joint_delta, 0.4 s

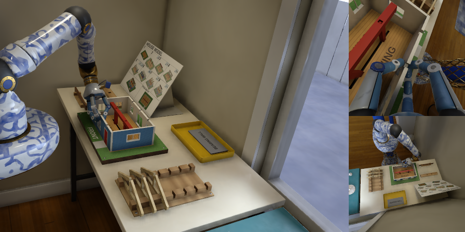R joints -29 62 26 87 128 -81 79, 428 206 72, 4 -68 -73, -100 -2 -4, 9, tips 0 -15 146, 8 8 143, -7 8 144. Torso joints 577. Base. Camera 43 -1010 764, 47 76 -46, 88 -46 13

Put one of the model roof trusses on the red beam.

R505470506520505491493516t500495500i508502502m490503502 B500500500
